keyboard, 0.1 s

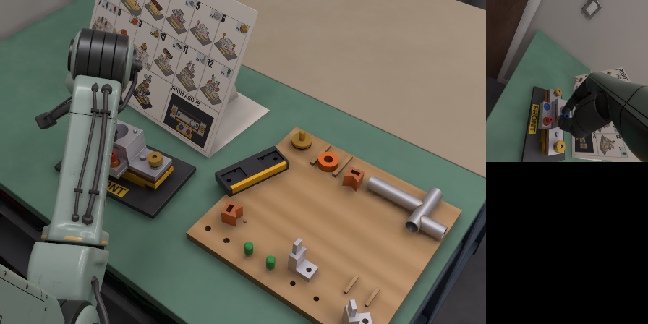R -234 653 697, 11 99 10, -53 -2 85, 1, tips 20 42 148, 22 70 150, 8 54 76, -13 52 67. Base. Camera 819, 0 73 69, 100 1 0

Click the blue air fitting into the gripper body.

> a9 f2 w6 q4 x1
